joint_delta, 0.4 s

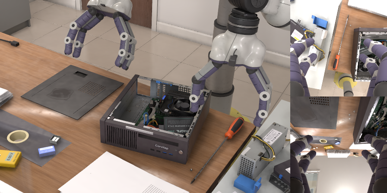R joints 98 18 -99 84 66 -63 -28, 936 -19 202, 58 14 -80, -22 98 1, 169, tips 30 -97 234, 29 97 235, -29 98 234, -29 -97 234. L joints 77 38 -59 72 -115 100 -47, 908 476 184, 17 5 -98, 29 -96 0, 161, tips 29 94 235, 29 -92 235, -29 -93 235, -29 90 235. Torso joints 589. Camera 1924 924 930, -67 -50 -55, -61 79 2

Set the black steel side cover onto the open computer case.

R490518500413547510416501t500500500i500501500m500500500r500500500 L501499499499500501499487t500493500i500507500m500506500r500492500
